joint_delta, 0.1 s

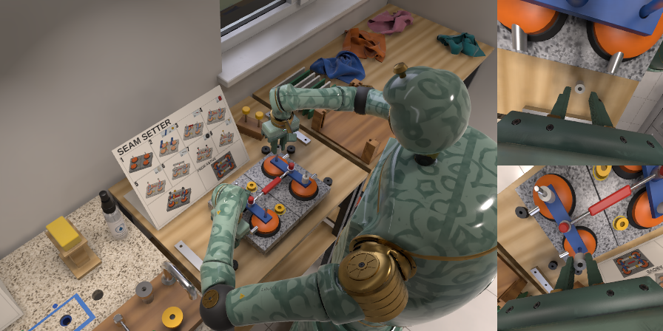R joints 54 39 -50 108 114 -137 -45, 446 -214 155, 0 0 -100, 50 87 0, 21. L joints 62 28 -78 98 94 -107 -3, 436 106 60, 0 0 -100, -97 25 0, 35. Torso joints 366. Base. Camera 114 613 1123, 30 -57 -77, -87 -49 2

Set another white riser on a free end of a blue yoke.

R485495506494479508486496 B500500500
